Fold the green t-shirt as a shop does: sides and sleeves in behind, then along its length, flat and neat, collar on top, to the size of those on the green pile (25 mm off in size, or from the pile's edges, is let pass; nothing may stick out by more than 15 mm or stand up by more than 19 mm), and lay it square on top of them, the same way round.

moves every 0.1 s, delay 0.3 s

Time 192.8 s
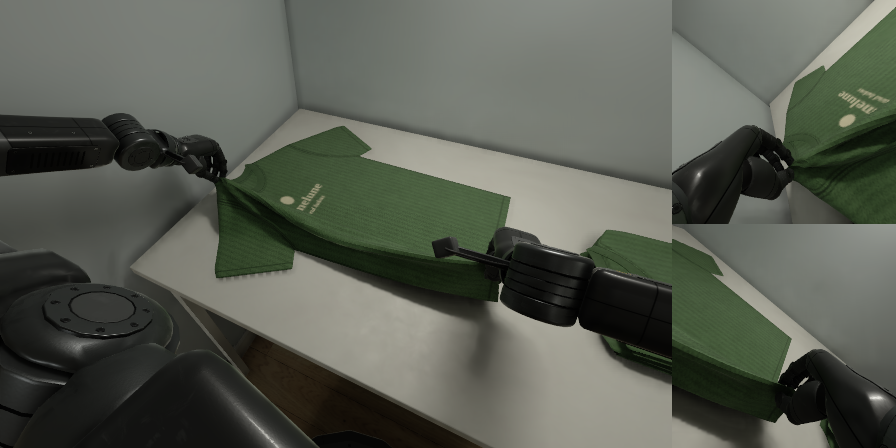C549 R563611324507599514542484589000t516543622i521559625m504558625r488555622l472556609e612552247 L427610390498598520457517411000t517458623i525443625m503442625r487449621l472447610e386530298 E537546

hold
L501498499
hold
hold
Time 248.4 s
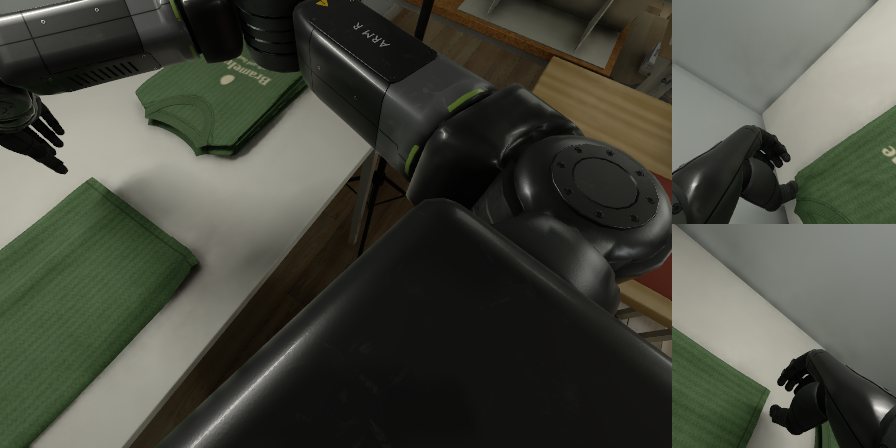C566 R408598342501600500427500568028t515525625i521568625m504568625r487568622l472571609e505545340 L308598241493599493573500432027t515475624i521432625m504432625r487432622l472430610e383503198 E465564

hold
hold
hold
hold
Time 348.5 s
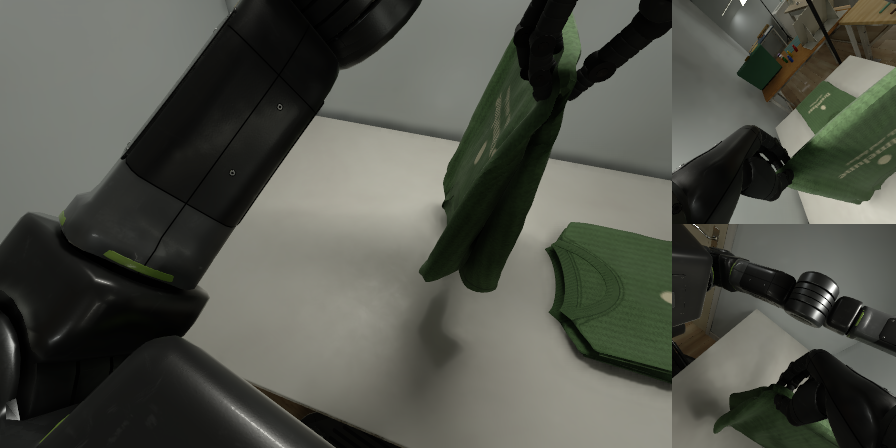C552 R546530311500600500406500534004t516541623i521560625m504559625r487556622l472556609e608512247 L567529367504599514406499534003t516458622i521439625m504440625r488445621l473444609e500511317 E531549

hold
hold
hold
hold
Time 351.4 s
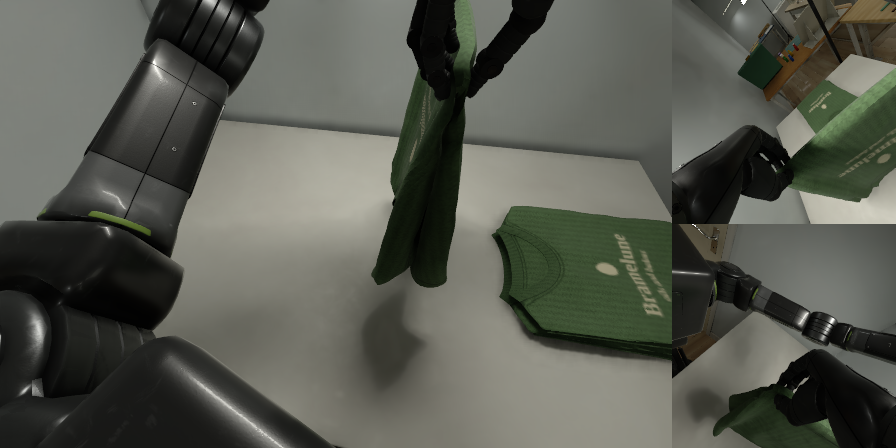C552 R523529312500600500402500518004t516541623i521560625m504559625r487556622l472556609e596508257 L535528371502599515402500518003t516458622i521439625m504440625r488445621l473444609e462530339 E531549

R482499496500496500500 L473499499500496500500 B507497481
R482498496500496500500 L474499498500496500500 B507497482
R482498495500496500500 L474498496500496500500 B507496483
R483499495501496500500 L476497496500497501500 B506496483
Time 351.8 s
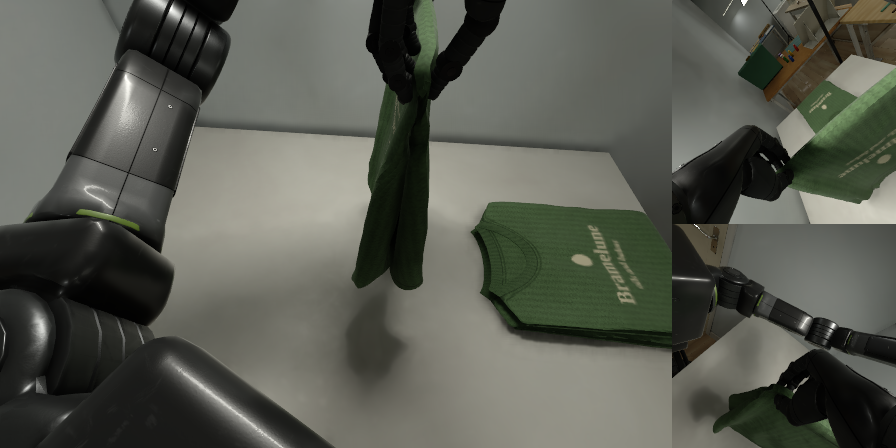C552 R515529311500600500401500513004t516541623i521560625m504559625r487556622l472556609e591507260 L523529371502599515401500512003t516458622i521439625m504440625r488445621l473444609e452533340 E531549

R484499495501497501500 L477498496500497501500 B506497484
R485499495500497501500 L479498496500497500500 B506497485
R486499496500497500500e489496504 L480499497500497500500 B505497486
R487499497500497500500 L481500497500497500500 B505498487
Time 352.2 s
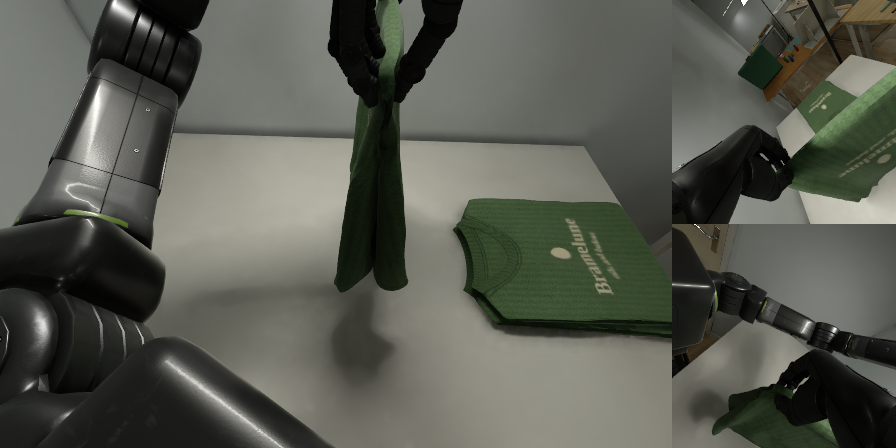C552 R508529310500600501400500508004t516541623i521560625m504559625r487556622l472556609e587507263 L513528370501599515400499507003t516458622i521439625m504440625r488445621l473444609e444535340 E531549

R489498495500498500500 L483498495500497500500 B505498488
R489499496500498500500 L485498496 B504498490
R492499496500498500500 L488498497500498500500 B503498491
R493499496 L490498497 B503499493
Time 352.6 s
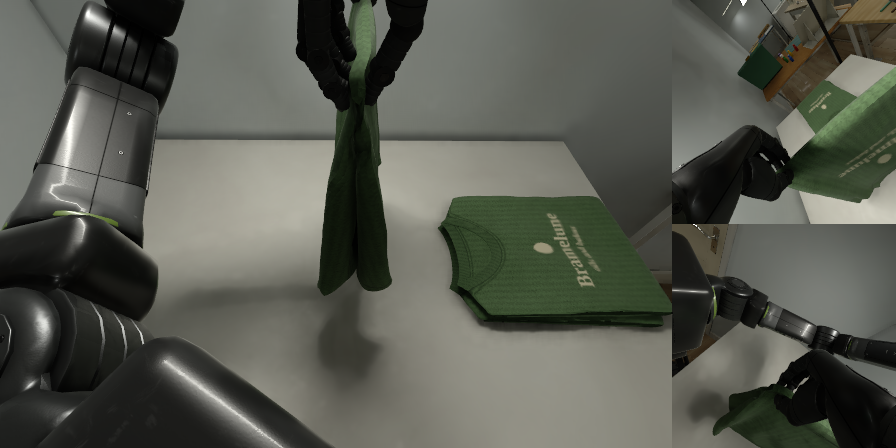C552 R503529309500600500400500504004t516541623i521560625m504559625r487556622l472556609e583506264 L505529369500599515400500503003t516458622i521439625m504440625r488445621l473444609e437537339 E531549

R494499496500499500500 L491498497500498500500 B503499494
R496499498501499500500 L494499497 B502499495
R498498498 L496499498
hold
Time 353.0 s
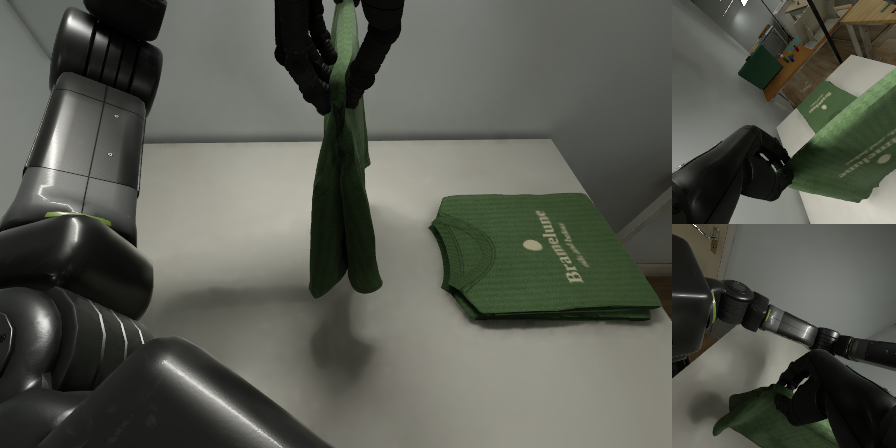C552 R500529308500600500400500501004t516541623i521560625m504559625r487556622l472556609e581506265 L501528368500599515400500501003t516458622i521439625m504440625r488445621l473444609e434537338 E531549

hold
hold
hold
hold
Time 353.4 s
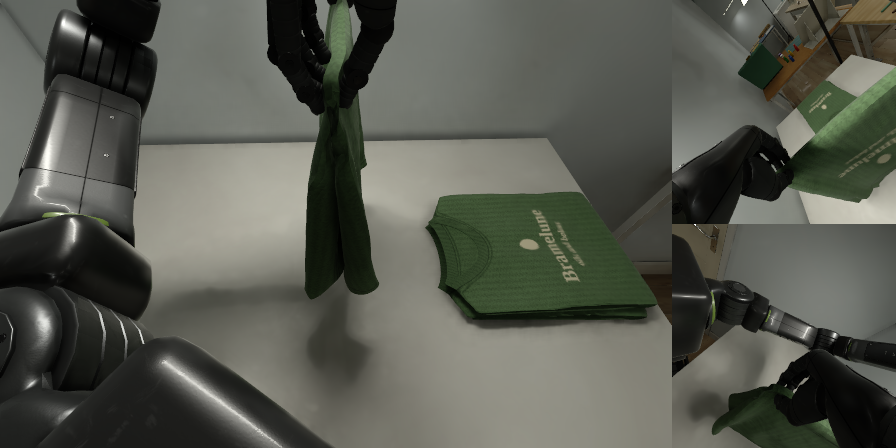C552 R499529308500600501400500501004t516541623i521560625m504559625r487556622l472556609e580506265 L500529368500599515400500500003t516458622i521439625m504440625r488445621l473444609e433538338 E531549

hold
hold
hold
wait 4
R500499498
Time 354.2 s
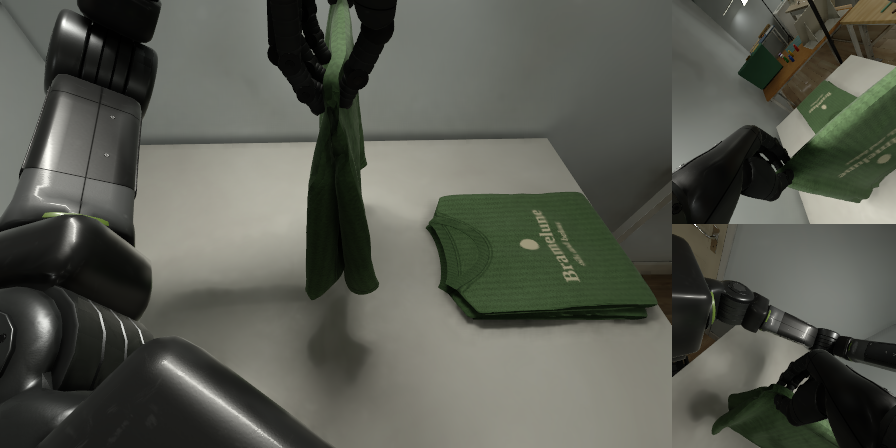C552 R499529308500600501400500501004t516541623i521560625m504559625r487556622l472556609e580506265 L500529368500599515400500500003t516458622i521439625m504440625r488445621l473444609e433538338 E531549

R499499498 L498499498 B501500499
R496499497500499500500 L494499497500499500500 B502500496
R493499496500498500500 L490499496500498500500 B503499492
R491499494500498500500 L486498495500498500500 B504499489
R489498493500497500500 L483498494500497500500 B505499487
R487498492501497500500 L480498492500497500500 B507499484
R484499492501496500500 L476499491500496500500 B508498482
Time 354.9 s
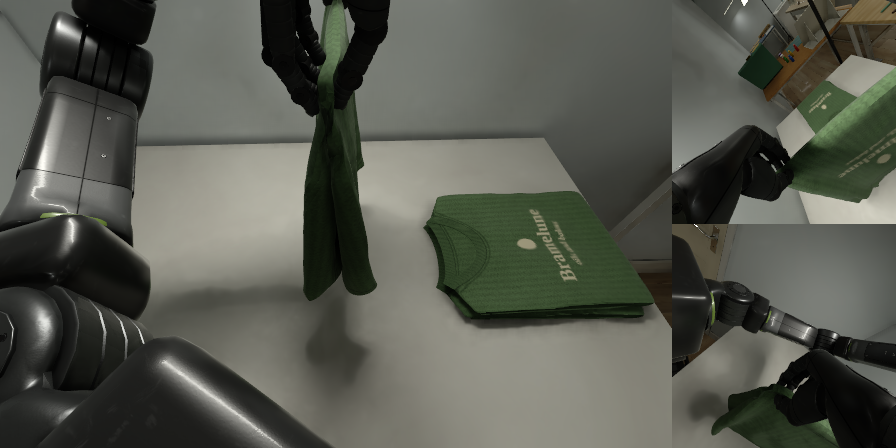C552 R497529308500600501400500499004t516541623i521560625m504559625r487556622l472556609e579506266 L497529367500599515400500498003t516458622i521439625m504440625r488445621l473444609e431538337 E531549

R483499491500496500500 L474499491500496500500 B508498480
R482499490500495500500 L473498490500495501500 B508498479
R480498488500495500500e485496502 L471498488500495501500 B509498478
R481498488500495500500 L471498487500495500500 B510498478
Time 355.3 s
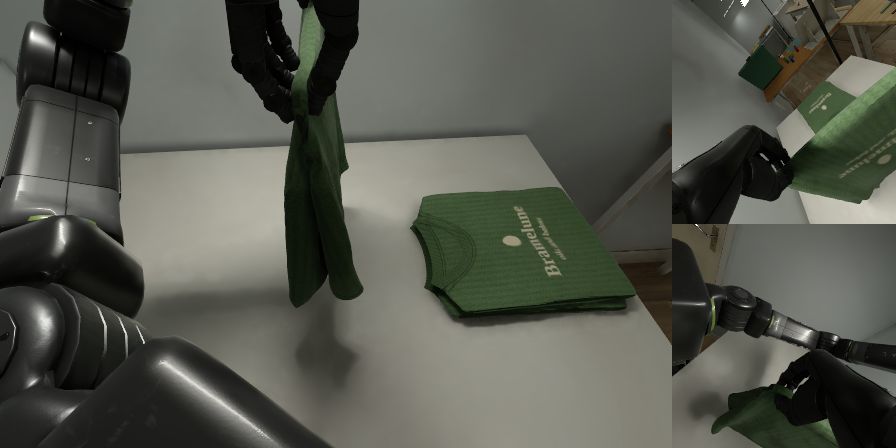C552 R491529305500600501400501494004t516541623i521560625m504559625r487556622l472556609e575506267 L488529365499599515400500494003t516458622i521439625m504440625r488445621l473444609e423540335 E531549

R482499488500496500500 L471499487500495500500 B509498478
R482500488500496501500 L472499488500495500500 B509498478
R483499488500495501500 L474498487500496500500 B508499479
R484498488500495500500 L476498487500496500500 B508499480
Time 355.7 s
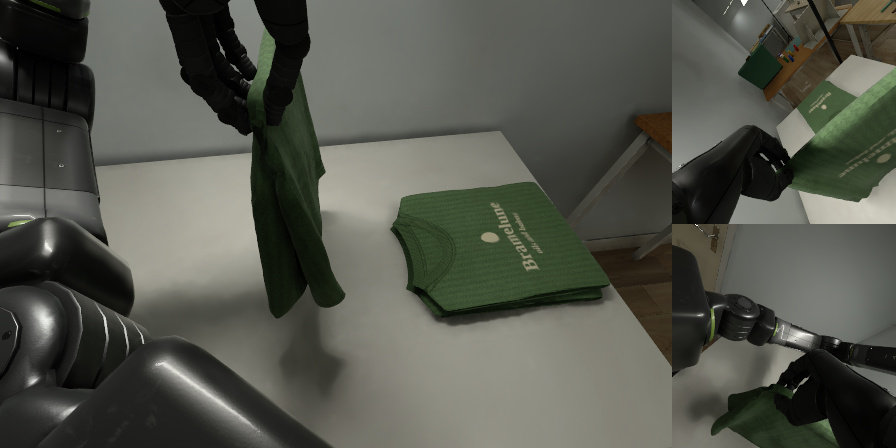C552 R484529301501600501401501487004t516541623i521560625m504559625r487556622l472556609e570505269 L476529361498599515401500487003t516458622i521439625m504440625r488445621l473444609e413541330 E531549

R486499490500496500500 L479499489500497500500 B507498483
R488499491500497500500 L481498490500497500500 B506498485
R491499492 L485498491500497501500 B505499487
R493498493501498500500 L489498492 B504500490
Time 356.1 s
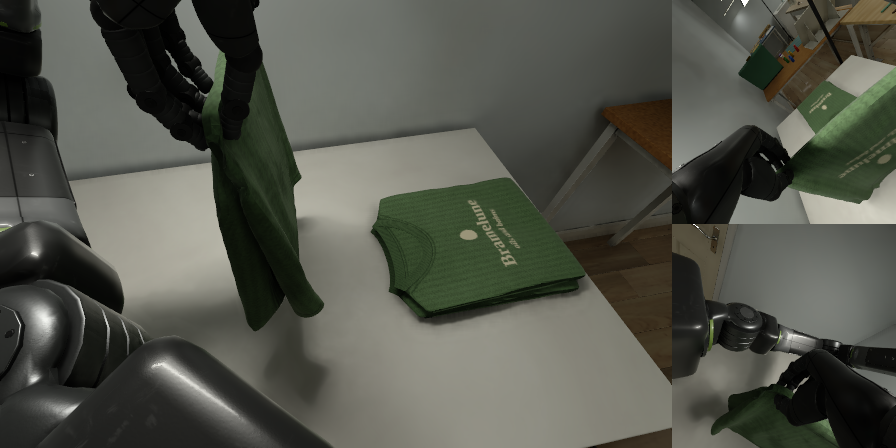C552 R477529297500600501402500481004t516541623i521560625m504559625r487556622l472556609e565505270 L466529356497599515402500481003t516458622i521439625m504440625r488445621l473444609e405542324 E531549

R495499495 L492499495500499500500 B503500494
R497499497500499500500 L496499497 B502500497
hold
hold
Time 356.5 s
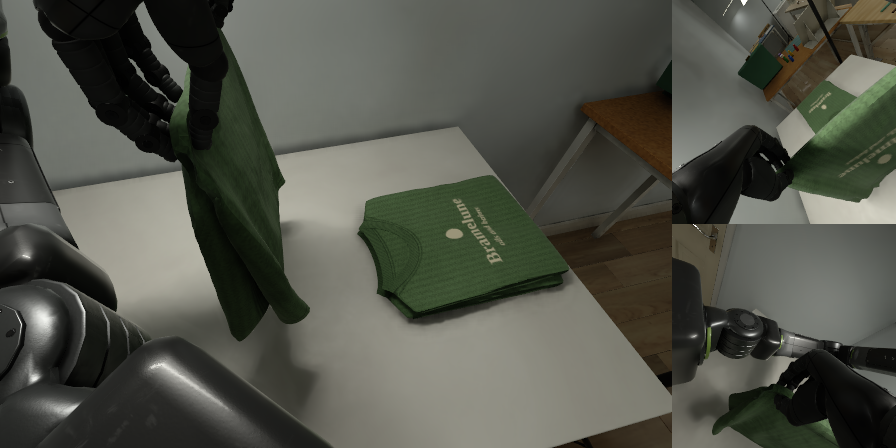C552 R473529295500600501402500478004t516541623i521560625m504559625r487556622l472556609e562505271 L460529353496599515403500478003t516458622i521439625m504440625r488445621l473444609e400542320 E531549

hold
hold
hold
hold
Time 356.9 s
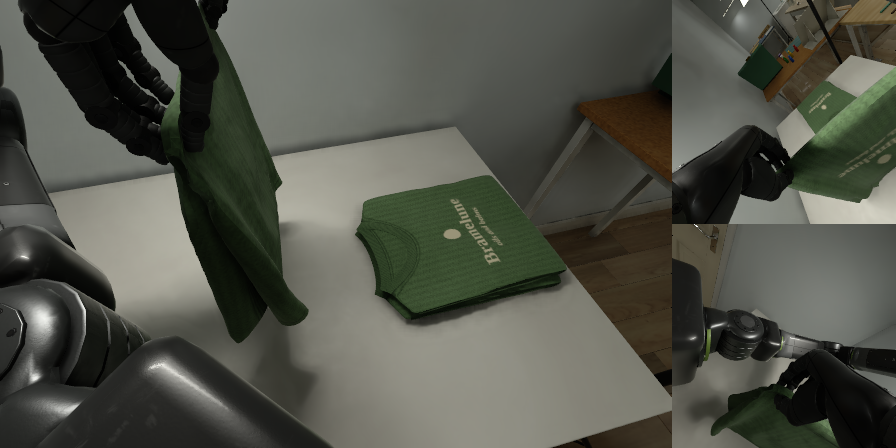C552 R472529295500600501403500478004t516541623i521560625m504559625r487556622l472556609e562505271 L459529353497599515403500477003t516458622i521439625m504440625r488445621l473444609e400542320 E531549

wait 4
R503499499 L503499500
R507500500e502496497 L506499500
R511501501e506495496 L511500501
R515501502e508494495 L515500502
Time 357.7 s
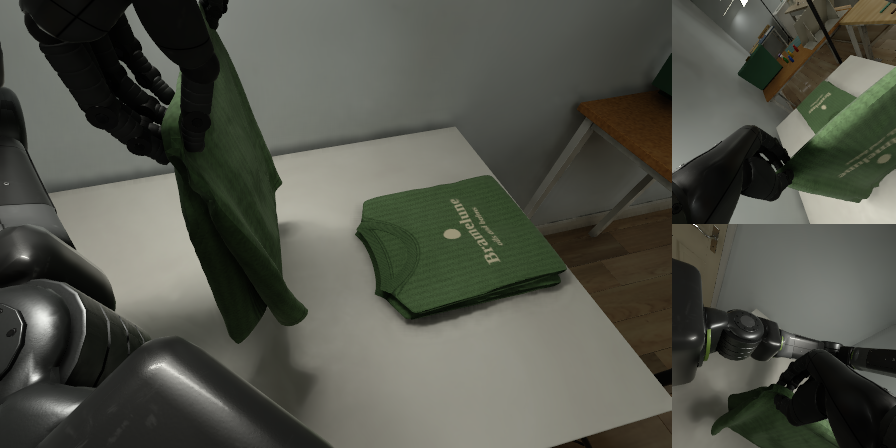C552 R472529295500600501403500478004t516541623i521560625m504559625r487556622l472556609e562505271 L459529353497599515403500477003t516458622i521439625m504440625r488445621l473444609e400542320 E531549

R518501503e510495495 L518501503500501500500
R521503504e513496494 L520503504
R522504504e514503498 L522504504500501500500
R523504504e515508501 L522504504
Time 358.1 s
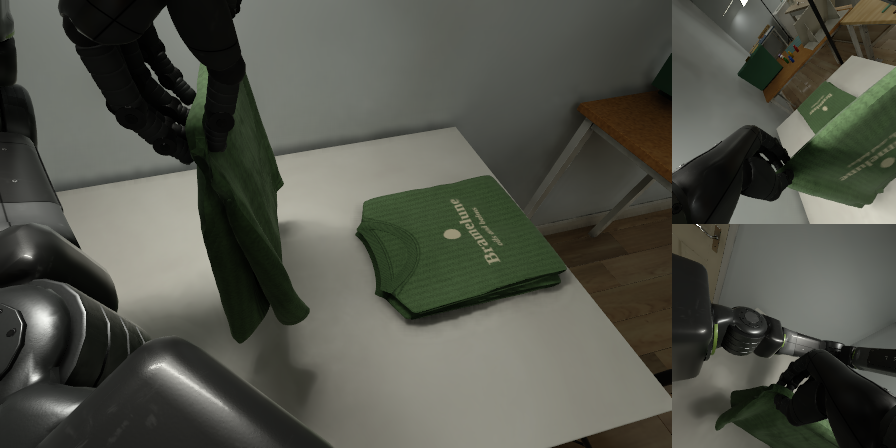C552 R477530296500600501403500478004t516541623i521560625m504559625r487556622l472556609e565503269 L464529354497599515403500478003t516458622i521439625m504440625r488445621l473444609e402542322 E531549

R523505504e514508501 L522504504500501500500
R523505504e515506499 L522504504
R522506504499500500500e514507499 L522505504501501500500
R522505504 L522505504501501500500
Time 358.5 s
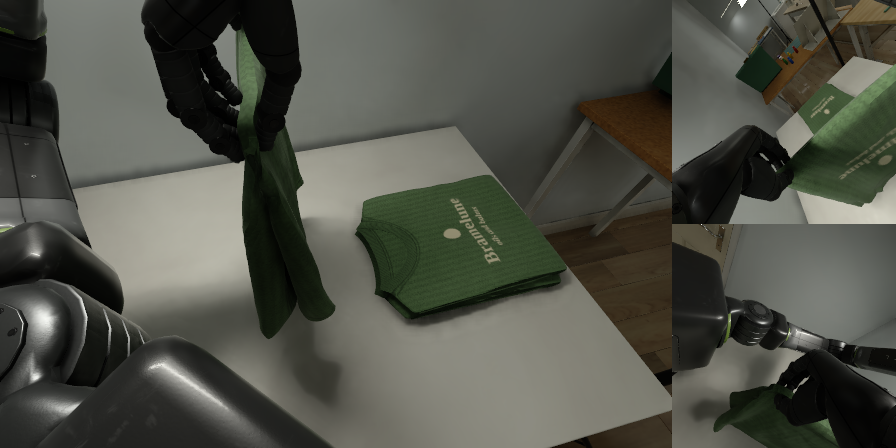C552 R486532298500600501403500478004t516541623i521560625m504559625r487556622l472556609e573505268 L473531356497599514402500479003t516458622i521439625m504440625r488445621l473444609e408542326 E531549

R522506504 L523506504
R522507503 L522507504
R522508503 L522508503500499500500
R522508503 L522508503
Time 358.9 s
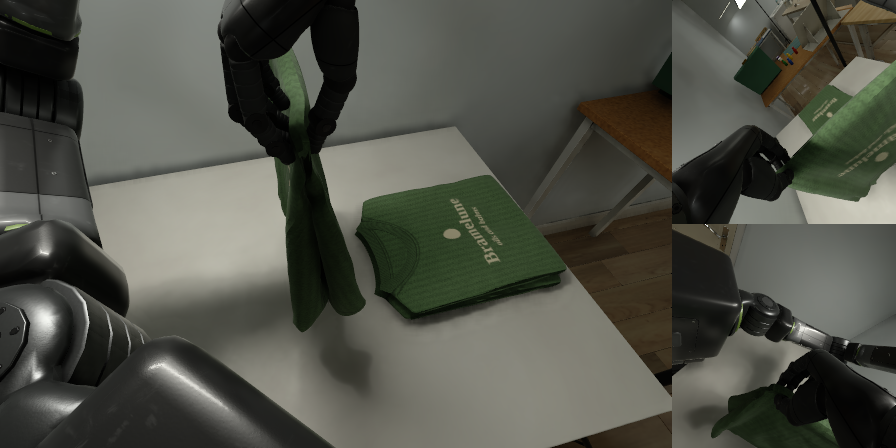C552 R495535300500600500403500478004t516541623i521560625m504559625r487556622l472556609e579508267 L482534358497599515402500480003t516458622i521439625m504440625r488445621l473444609e413543330 E531549

R523509504 L522509503500499500500
R522510503e514507496 L522509504
R519510503e511505496 L519509503501499500500e506501502
R516508502 L516508502501499500500e495489497
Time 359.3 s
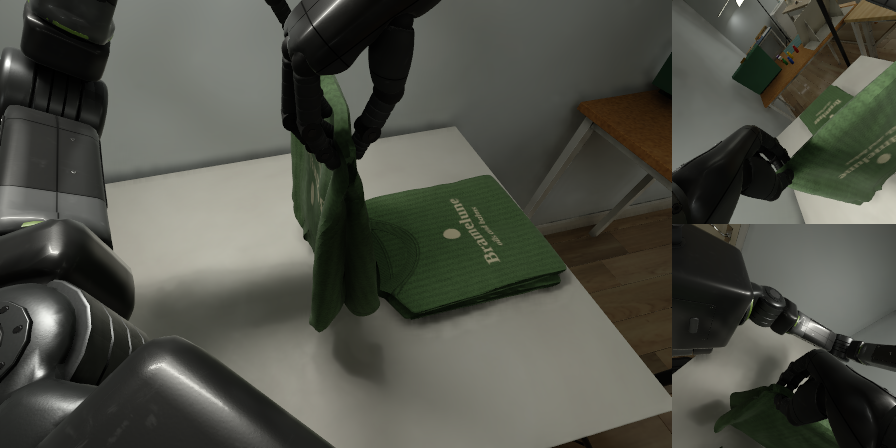C552 R504539302500600500403500478004t516541623i521560625m504559625r487556622l472556609e586512266 L491538360496599514402500479003t516458622i521439625m504440625r488445621l473444609e418544333 E531549

R512506501 L512505501e488480493
R508504500 L508503500500499499500e487480492
R504501499 L504501500e492489495
hold
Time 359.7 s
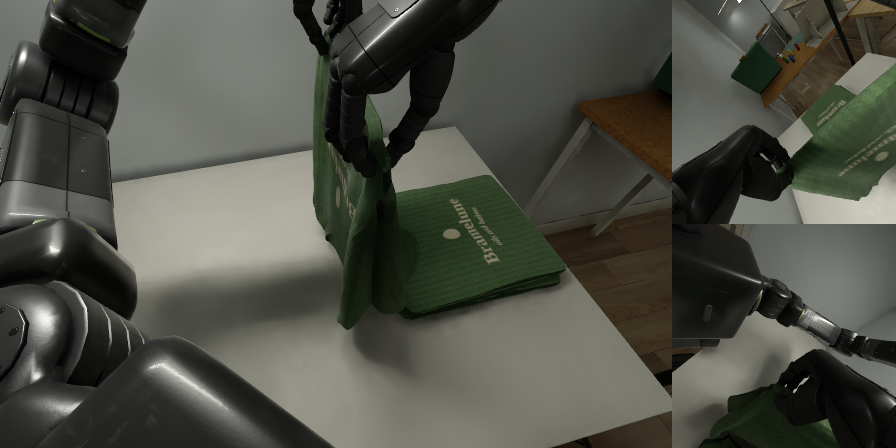C552 R510543304500600500403500478004t516541623i521560625m504559625r487556622l472556609e590514264 L497542362496599515402499478003t516458622i521439625m504440625r488445621l473444609e418540332 E531549

hold
hold
hold
hold
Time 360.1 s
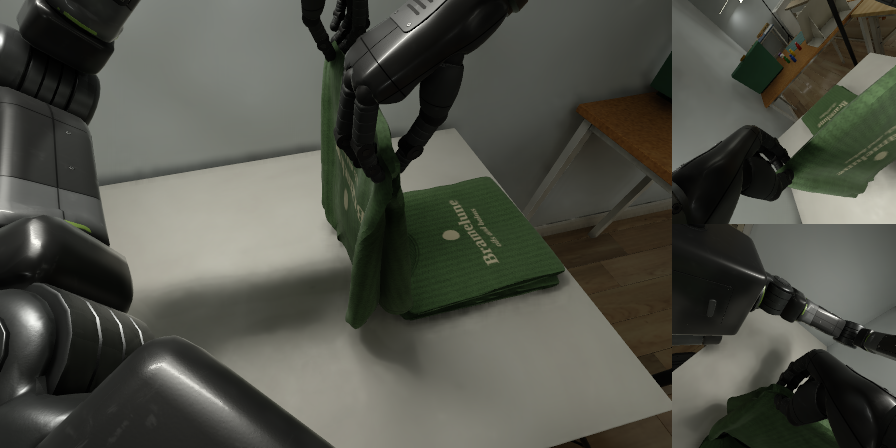C552 R512544305500600500403500478004t516541623i521560625m504559625r487556622l472556609e591515265 L498543363497599515402500478003t516458622i521439625m504440625r488445621l473444609e416538331 E531549

hold
R502498497
hold
hold
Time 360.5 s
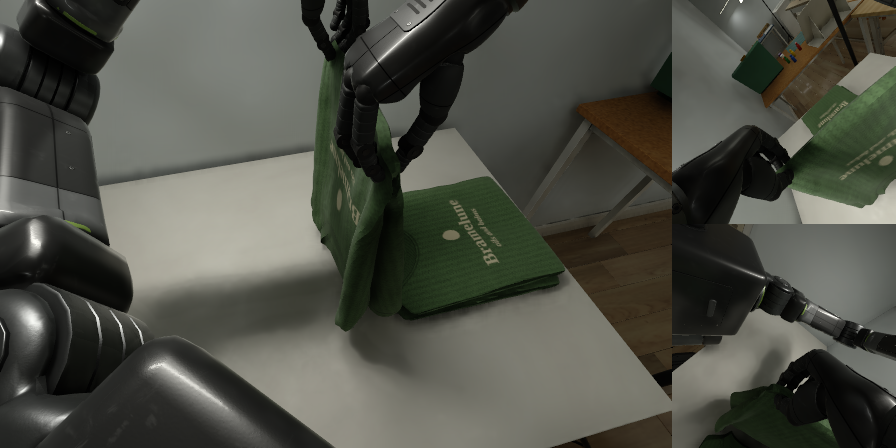C552 R512544305500600500403500478004t516541623i521560625m504559625r487556622l472556609e591515265 L498543363497599515402500478003t516458622i521439625m504440625r488445621l473444609e416538331 E531549

hold
hold
hold
hold
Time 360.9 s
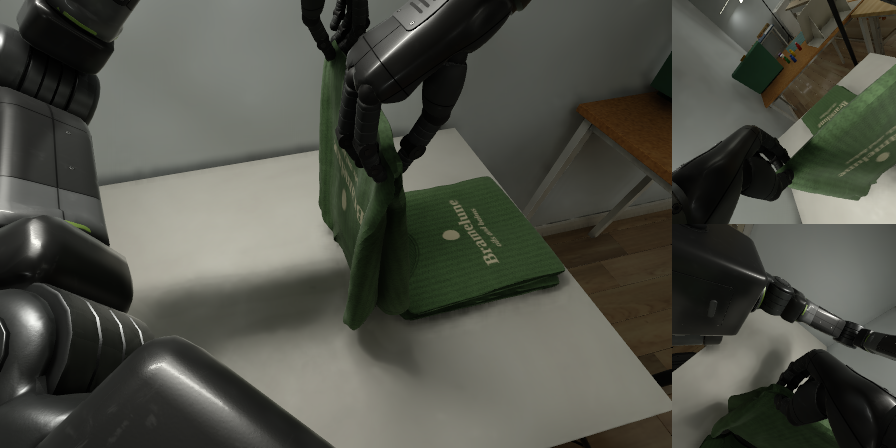C552 R512544304500600500403500478004t516541623i521560625m504559625r487556622l472556609e591515264 L498543363497599515403500478003t516458622i521439625m504440625r488445621l473444609e416538331 E531549

hold
hold
hold
hold
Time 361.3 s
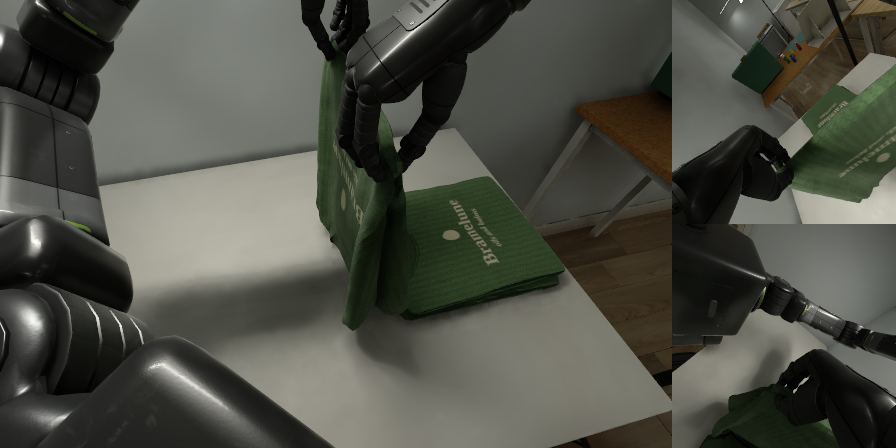C552 R512544304500600500403500478004t516541623i521560625m504559625r487556622l472556609e591515264 L498543363497599515402500478003t516458622i521439625m504440625r488445621l473444609e416538331 E531549

hold
hold
hold
hold
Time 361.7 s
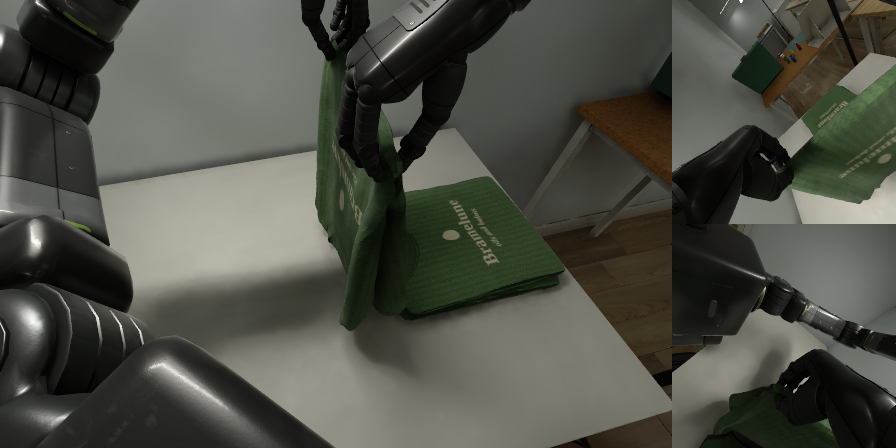C552 R512544304500600500403500478004t516541623i521560625m504559625r487556622l472556609e591515264 L498543363497599515402500478003t516458622i521439625m504440625r488445621l473444609e416538331 E531549

hold
hold
R504507500 L505506499500501501500
R509514501 L510513500500503501500
R520518504500501501500 L520517503500505502500
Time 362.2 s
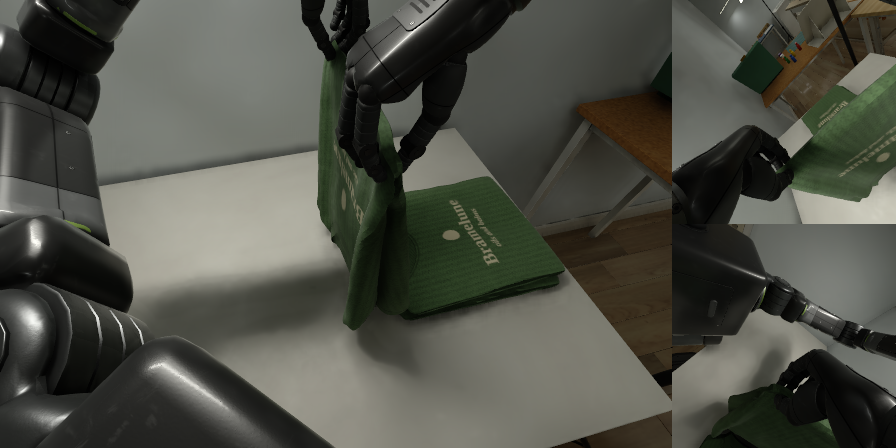C552 R512544304500600500403500478004t516541623i521560625m504559625r487556622l472556609e591515264 L498543363497599515402500478003t516458622i521439625m504440625r488445621l473444609e416538331 E531549

R529516506500502502500 L529516506500506503500
R536517507500502502500 L536517507499507503500
R539517507500502502500 L538517507499508503500
R537518507e518515490 L537518507499507503500
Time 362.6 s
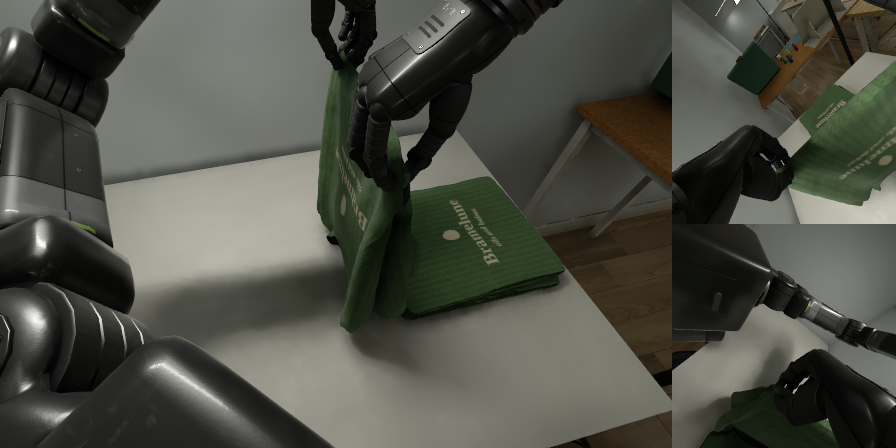C552 R517549306499600500402499478004t516541623i521560625m504559625r487556622l472556609e597520263 L504549364496599515402498482003t516458622i521439625m504440625r488445621l473444609e422540334 E531549

R535518506500501501500e516515491 L534519506500506502500
R531518505500501501500e514515492 L531519506500503502500
R528516505500502501500e513513493 L527516505e523501505
R521513503500501501500e508509495 L521513503
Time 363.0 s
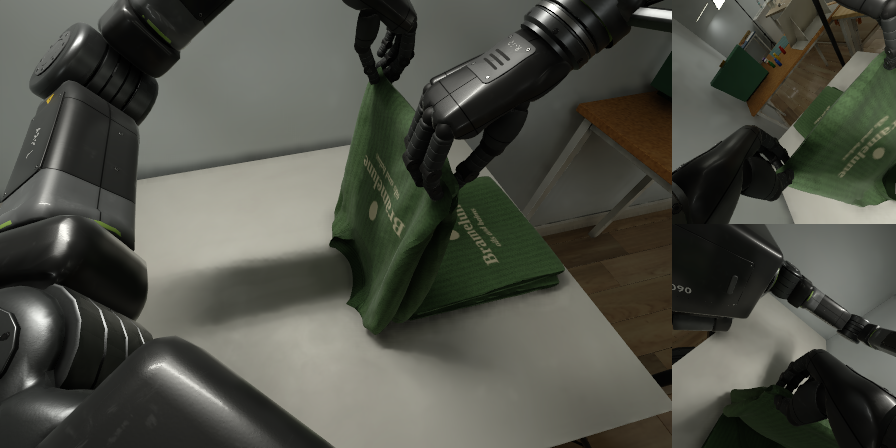C552 R530556309497600500402497480004t516541623i521560625m504559625r487556622l472556609e603525260 L516555367493599513401494492003t517458622i521439625m504440625r488445621l473444609e431541338 E531549

R515509502 L515507502501500500500
R507504500500500500500 L507504500
hold
L500499499
